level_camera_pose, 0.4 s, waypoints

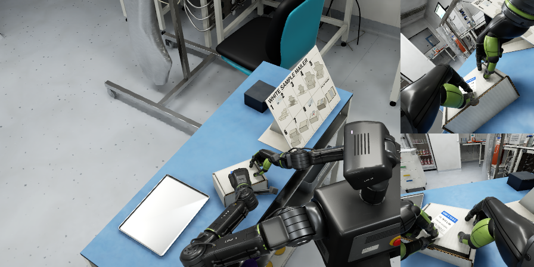R 58 1500 1172, -63 77 -12, -32 -11 94, 16, tips 17 25 124, 15 69 125, 7 43 74, -10 40 66, -21 39 59. L 13 1496 1110, -2 91 42, 15 41 -90, 0, tips 16 -40 124, 17 -50 125, 7 -45 63, -10 -43 56, -22 -41 51. Base. Camera 1593, -8 73 68, 99 11 0
R515875543437577488468489594016t500500500i500500500m500500500r500500500l500500500 L503874528498591542515541410000t500500500i500500500m500500500r500500500l500500500 B500500500

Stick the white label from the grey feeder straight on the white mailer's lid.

R515878543438578488468489594028t486487500r500500499 L503874528499591541516541410000t504467483i507531482m500501500l501501501
